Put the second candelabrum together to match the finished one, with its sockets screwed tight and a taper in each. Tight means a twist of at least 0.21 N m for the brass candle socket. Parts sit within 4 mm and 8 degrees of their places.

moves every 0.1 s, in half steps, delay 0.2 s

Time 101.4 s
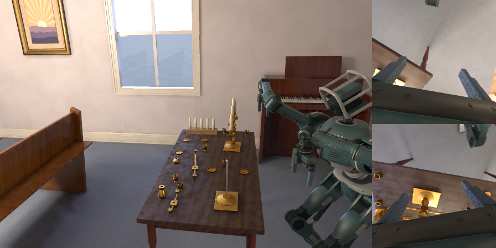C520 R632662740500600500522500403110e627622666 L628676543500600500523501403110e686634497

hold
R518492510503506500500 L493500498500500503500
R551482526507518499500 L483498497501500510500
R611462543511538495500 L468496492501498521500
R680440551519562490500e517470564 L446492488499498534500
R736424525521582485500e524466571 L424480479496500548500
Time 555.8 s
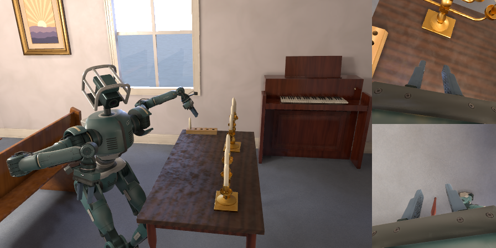C520 R390676510486596475413500549047e325638522 L514672772553585495492499400035e417649757

L477532603500490503500
L479532602500488503500
L479532602503488503500e528510503
L477532600503490503500
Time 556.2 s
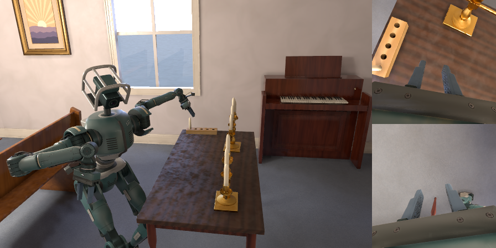C520 R390676510486596475413500549047e325638522 L510678791552586498498499400035e419650757

L480532594501492501500
L482528585501492501500
L488518559501492501500
L494510537
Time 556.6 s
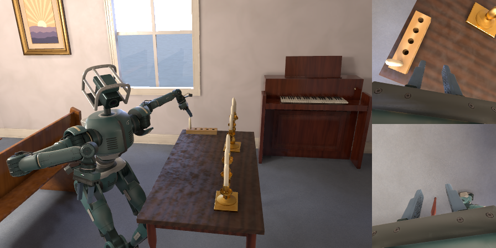C520 R390676510486596475413500549047e325638522 L505686813550586502505499400035e428651758

L500502517501498501500
L501500504
hold
hold
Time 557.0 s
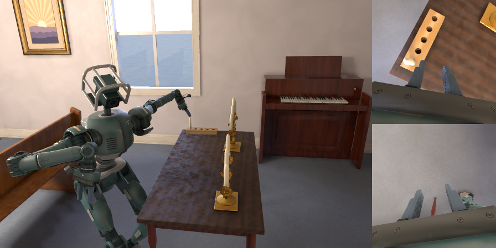C520 R390676510486596475413500549047e325638522 L503688819549587503508499400035e432650758

B500501500
B496506500
B491515500
B487522500
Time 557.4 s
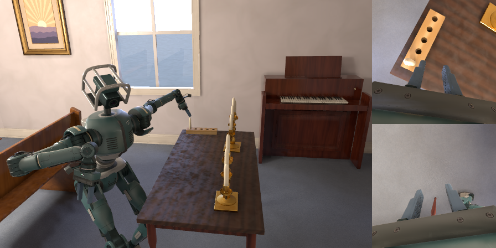C520 R390677511486596475413500549047e325638523 L504687821549587504508500400035e432650759

L500504503 B485526500
B485526500
B488522500
B492514500
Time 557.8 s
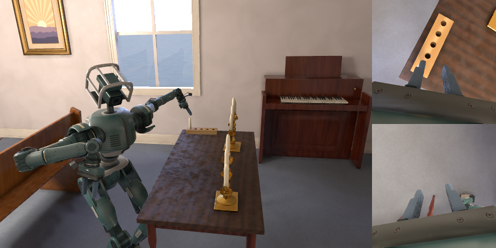C520 R392676523486596475413500549047e327638535 L506688833549587504508500400035e434650771

hold
hold
hold
hold
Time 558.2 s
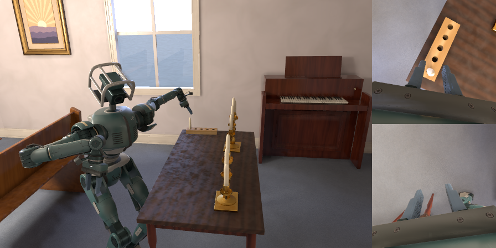C520 R393676527486596475413500549047e328638539 L506687836549587504508500400035e435650775

hold
hold
L499500499500508500500
L499502499500516500500
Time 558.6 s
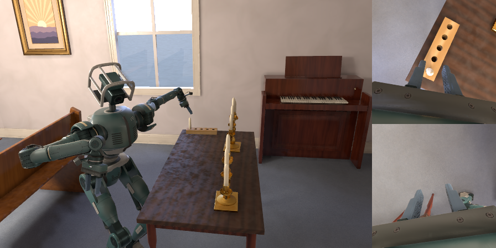C520 R393676527486596475413500549047e327638539 L506688836549587504508500400035e435650775

L499502499500524500500
L496504499500528500500
L496504499501524499500
L497502500501518499500
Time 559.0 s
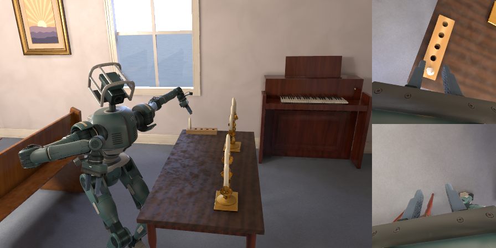C520 R393676527486596475413500549047e328638539 L506688836550587494489500401035e441649774

L499500499500512500500
hold
hold
hold
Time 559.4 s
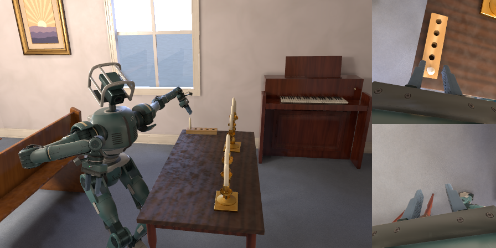C520 R393676527486596475413500549047e328638539 L505689836549587491482500402035e446648774

hold
L499514501
L497532503
L497550503500498500500
L496562501
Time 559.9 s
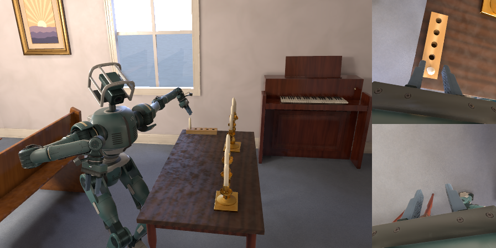C520 R393676527486596475413500549047e328638539 L505692836549587491482500402035e446649774

L497560500
L497552500
L499540501
L500530500
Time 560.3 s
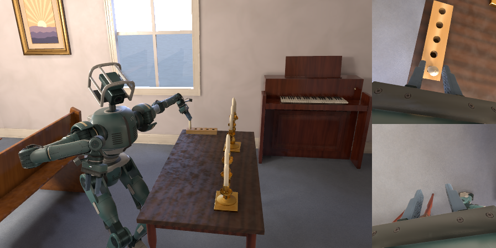C520 R393676527486596475413500549047e328638539 L504705836549587491483500401035e445656773

L501516499
hold
hold
hold
